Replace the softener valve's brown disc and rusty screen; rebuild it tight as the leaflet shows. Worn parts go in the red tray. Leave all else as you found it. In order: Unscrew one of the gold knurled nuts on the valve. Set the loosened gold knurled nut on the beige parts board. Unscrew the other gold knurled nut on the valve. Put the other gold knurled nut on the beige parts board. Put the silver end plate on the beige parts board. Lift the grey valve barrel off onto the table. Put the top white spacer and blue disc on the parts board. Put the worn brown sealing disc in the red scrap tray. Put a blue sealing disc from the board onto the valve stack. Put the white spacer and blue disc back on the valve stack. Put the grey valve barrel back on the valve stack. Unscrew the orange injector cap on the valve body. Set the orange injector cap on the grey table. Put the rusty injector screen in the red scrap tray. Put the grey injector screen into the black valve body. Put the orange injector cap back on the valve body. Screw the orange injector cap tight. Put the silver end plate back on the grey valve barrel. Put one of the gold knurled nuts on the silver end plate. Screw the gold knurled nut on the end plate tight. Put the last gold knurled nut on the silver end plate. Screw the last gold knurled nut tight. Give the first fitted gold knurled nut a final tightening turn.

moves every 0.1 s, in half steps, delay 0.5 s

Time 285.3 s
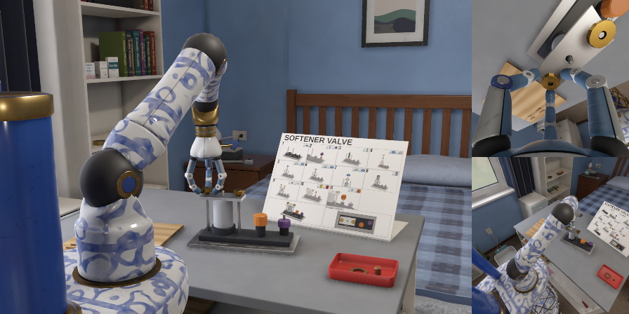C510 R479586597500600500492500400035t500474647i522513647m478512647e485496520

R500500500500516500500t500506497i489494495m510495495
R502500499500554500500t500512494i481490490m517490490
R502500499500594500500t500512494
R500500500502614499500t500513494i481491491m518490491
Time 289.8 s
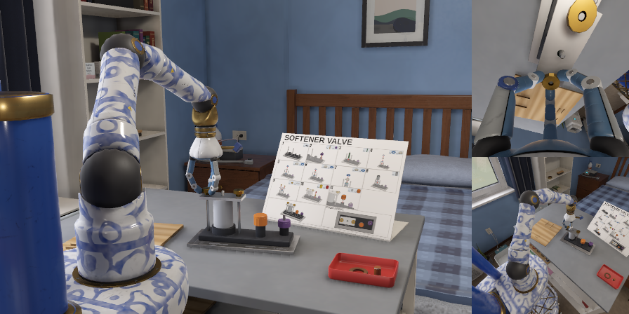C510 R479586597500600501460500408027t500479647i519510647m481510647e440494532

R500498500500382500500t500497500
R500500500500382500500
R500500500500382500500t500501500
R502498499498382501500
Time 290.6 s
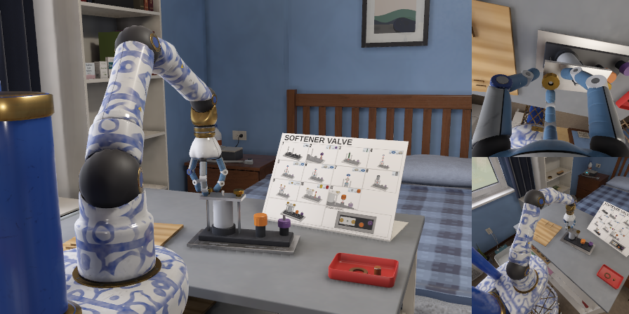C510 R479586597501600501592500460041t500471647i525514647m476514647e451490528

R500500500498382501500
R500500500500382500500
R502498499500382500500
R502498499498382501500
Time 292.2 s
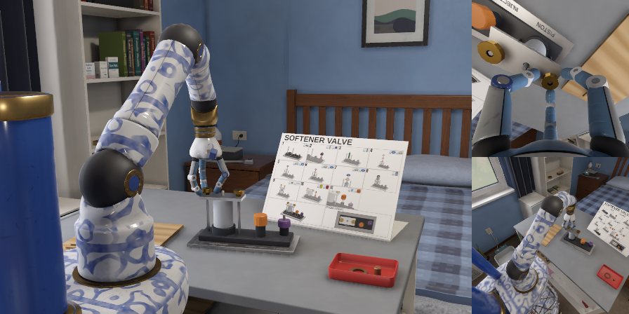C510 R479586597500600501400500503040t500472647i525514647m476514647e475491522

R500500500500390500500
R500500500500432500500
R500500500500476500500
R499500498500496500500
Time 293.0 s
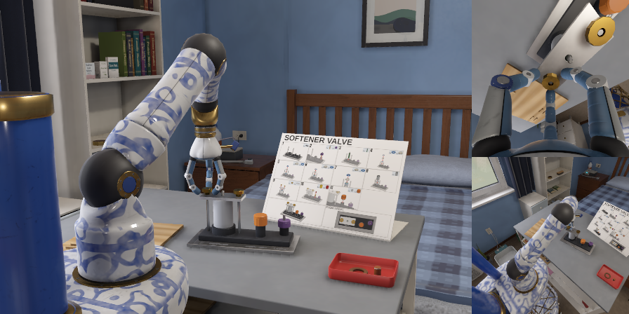C510 R479586597500600500492500400040t500472647i525514647m476514647e485496520

R500498500500504500500t500505500i495497500m505497500
Rt500505500i494497500m505497500
R500500500500504500500t500506500m505497500
R500500500500504500500t500505498i494497497m506496497
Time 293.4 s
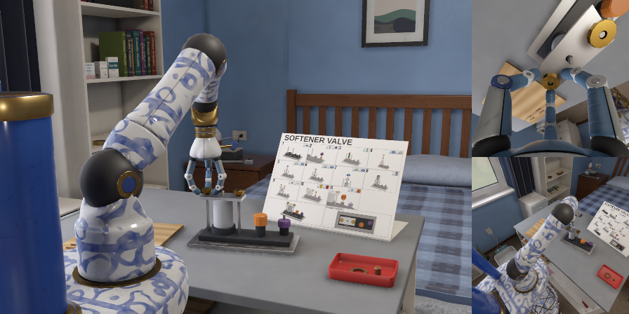C510 R479586597500600500493500400038t500474647i524513647m477514647e485496520

R500500500500506500500t500513493i483490490m517490490
R500500500500516500500t500521488i473484482m526485482
R500500500500552500500t500523487i470483479m529483480
R500498500500592500500t500520489i473485482m525485483
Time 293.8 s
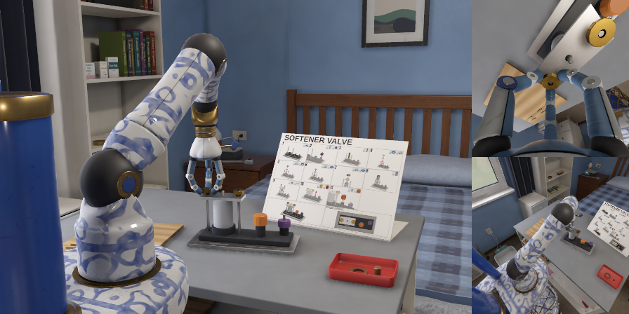C510 R479586597500600500491500400028t500479647i519511648m481511647e485496520

R502498499500610500500
R502498499500614500500t500522488i470485480m526482481
R502498499500616500500
R502498499500616500500
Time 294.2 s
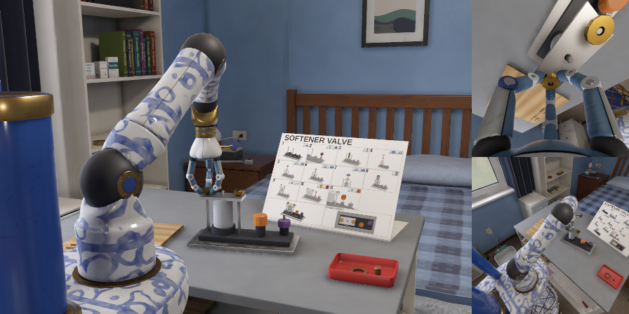C510 R479586597500600500479500402023t500481646i518509647m484510646e483495521

R500498497500616500500
R500498497500614500500
R500498497500614500500
R499498498500614500500
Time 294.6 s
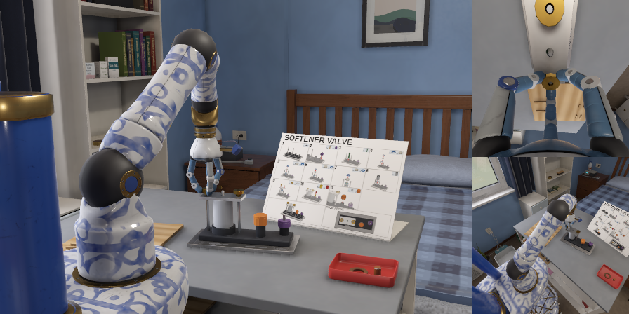C510 R479586597500600500415500448023t500481646i518509646m484510646e477492522

R499498498500616500500
R499498498500616500500
R499498498500614500500
R499498498500614500500
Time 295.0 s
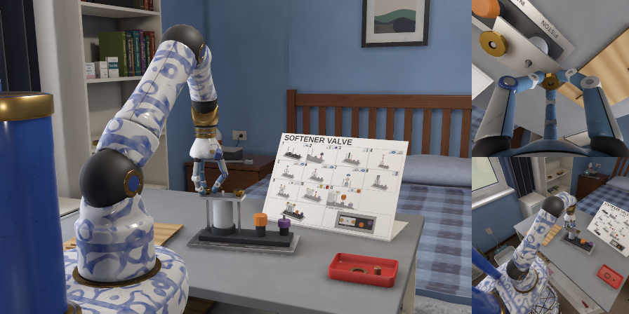C510 R479586597500600501405500530023t500481646i518509646m484510646e471490523

R499498498500614500500
R499498498500616500500
R497498500500614500500
R497498500500614500500
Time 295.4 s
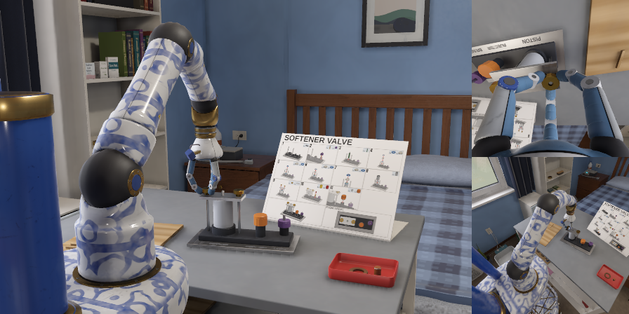C510 R479586597500600501461499592023t500481646i518509646m484510646e465489524

R497498500500614500500
R497498500500614500500
R498498501500614500500
R498498501502616499500
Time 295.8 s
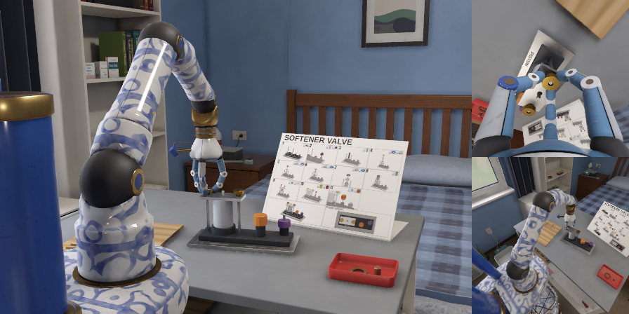C510 R479587597500600501544499590023t500481646i518509646m484510646e460489526

R498498501502616499500i470486480m526482481
R498498501500616500500
R498498501500614500500
R500498500500614500500
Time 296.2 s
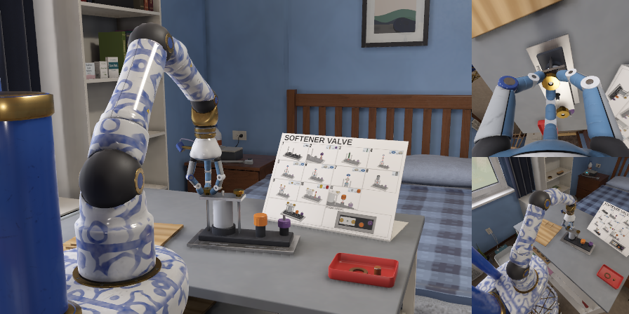C510 R479587597500600500597500526023t500481646i518509646m484510646e454490527

R500498500500614500500
R500498500500616500500
R500498500500616500500
R500498500499610498500
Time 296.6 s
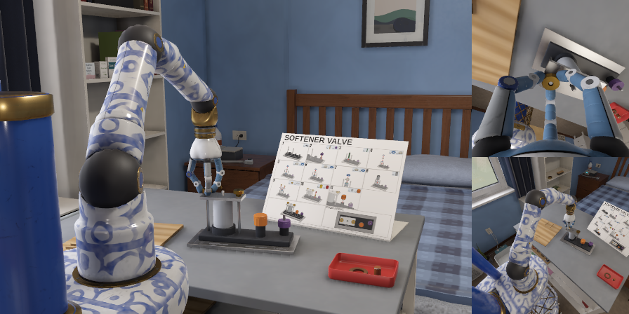C510 R479587597500600501583500444023t500481646i517510646m483510646e448491529

R500498500499590498500
R502498499500570500500e467518510
R502500496500562500500e431548528
R503500498499554498500e402586543
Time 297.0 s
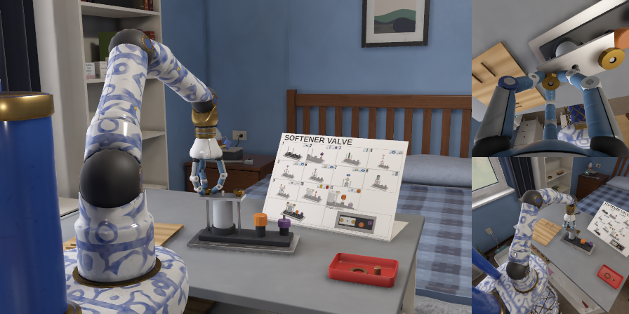C510 R479587597500600501512501401023t500481646i517510646m484510646e443493531

R500496500500532497500e429572532
hold
R502496499500502500500
R502498499500500500500i469488480m524480481
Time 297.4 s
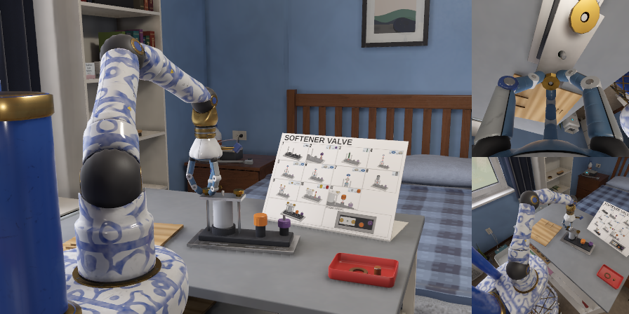C510 R479587597500600501456500410023t500481646i518509646m484510646e438496533

hold
hold
hold
R502498499500500500500
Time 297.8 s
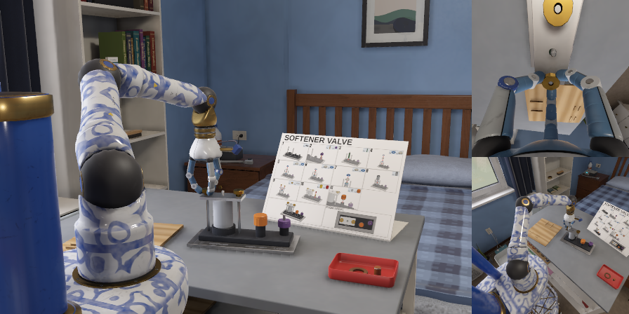C510 R479587597500600501435501424023t500481646i518508646m485511646e425508539

Rt500511495i483494492m513489492
R502498499500498500500t500500501i500499500m501500500
Rt500499500i501500500m499500500
Rt500498500i501501500m499500500
Rt500498499i501501499m499500499
Rt500498499i502501499m499500499
